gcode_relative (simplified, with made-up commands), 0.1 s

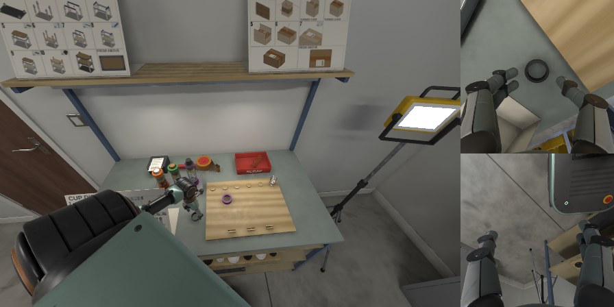R 74 -278 641, 14 -4 -99, 5 100 -4, 126, tips 0 -75 146, 12 74 147, -12 74 147. L 321 424 903, 0 0 -100, -9 -100 0, 61, tips 0 40 146, 12 -38 147, -12 -38 146. Base. Head 35 43. Camera 118 49 1699, 60 42 -69, 57 -82 0

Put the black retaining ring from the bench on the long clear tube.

T2 G91 G1 X-0.1 Y0.0 Z-9.9 A0.0 B0.0 C0.0 S61.9
